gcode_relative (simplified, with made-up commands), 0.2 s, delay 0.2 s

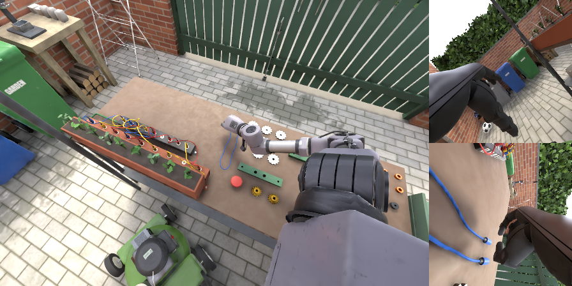R 352 -578 42, 16 -65 -74, 99 9 14, 5, tips 15 32 108, 22 61 110, 5 44 74, -11 40 66, -27 38 60. L 416 322 138, 55 1 -83, -82 16 -54, 96, tips 15 12 123, 26 -105 124, 5 -106 125, -16 -106 122, -40 -102 103. Base. Head -63 60. Camera 190 -59 782, 23 -44 -87, -89 -45 0

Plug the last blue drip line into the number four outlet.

T1 G91 G1 X0.1 Y0.9 Z-12.1 A0.0 B0.0 C0.0 S0.0
T1 M100 (thumb) 0.5 2.1 -0.5
T1 M100 (index) -0.1 -2.9 -0.6
T1 M100 (middle) 0.0 0.8 -1.0
T1 M100 (ring) 0.0 0.5 -1.0
T1 M100 (little) 0.0 0.0 -1.0
